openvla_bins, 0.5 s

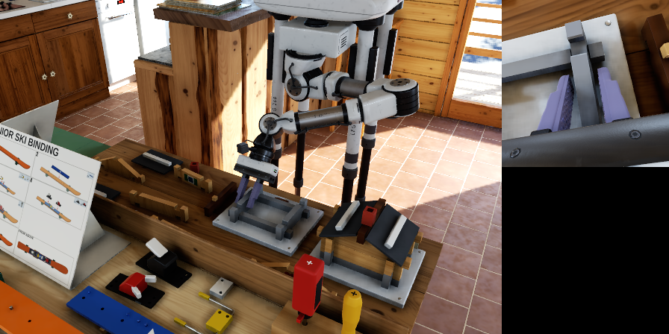R -17 96 1233, -34 94 -7, -85 -27 45, 27. Base. Camera 750, 0 -86 -52

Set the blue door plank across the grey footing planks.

124 99 102 128 130 129 63 128 128 128
